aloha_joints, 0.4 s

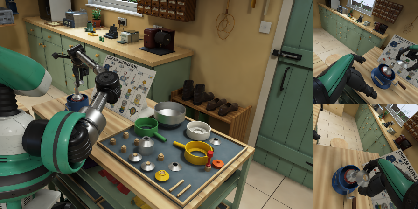R joints 117 9 -91 60 82 -69 36, 661 44 192, -1 0 -100, 95 31 -1, 53, tips 15 13 125, 24 80 126, 6 80 125, -9 41 61, -21 40 56. L joints 46 76 -26 113 84 -42 67, 577 243 172, 25 -78 -57, -95 -31 1, 96, tips 15 12 123, 23 -106 124, 6 -106 125, -10 -40 66, -21 -39 60. Torso joints 194. Base. Camera -562 -569 738, 88 13 -45, 17 -98 5
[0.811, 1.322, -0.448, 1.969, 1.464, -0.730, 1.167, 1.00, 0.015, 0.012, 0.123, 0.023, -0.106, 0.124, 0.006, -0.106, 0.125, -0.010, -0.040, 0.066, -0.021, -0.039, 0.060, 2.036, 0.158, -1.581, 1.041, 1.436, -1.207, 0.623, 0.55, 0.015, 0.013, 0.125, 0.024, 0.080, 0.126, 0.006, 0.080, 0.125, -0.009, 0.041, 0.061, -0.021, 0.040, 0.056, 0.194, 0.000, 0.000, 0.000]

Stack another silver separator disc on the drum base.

[0.809, 1.323, -0.448, 1.970, 1.466, -0.729, 1.167, 1.00, 0.015, 0.012, 0.123, 0.023, -0.106, 0.124, 0.005, -0.106, 0.125, -0.010, -0.040, 0.066, -0.021, -0.038, 0.061, 1.995, 0.032, -1.579, 0.865, 1.416, -1.168, 0.576, 0.39, 0.015, 0.017, 0.124, 0.023, 0.079, 0.126, 0.006, 0.077, 0.125, -0.010, 0.041, 0.061, -0.021, 0.040, 0.056, 0.194, 0.000, 0.000, 0.000]
